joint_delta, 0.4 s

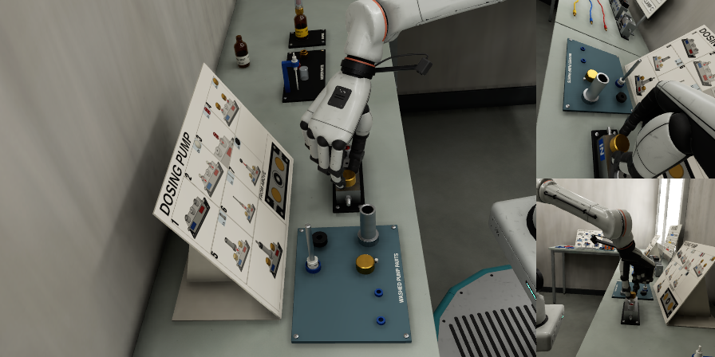R joints 29 -5 116 20 75 -112, 497 -90 67, 1 0 -100, 71 70 1, 15, tips 20 40 177, 23 89 179, 10 63 98, -14 59 88, -31 58 79. Torso joints 353. Camera 636 726 793, 1 -76 -65, -99 10 -14

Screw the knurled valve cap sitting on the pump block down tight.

R500499501499500501505t492498500i508504500m500500499r500500500l501500499
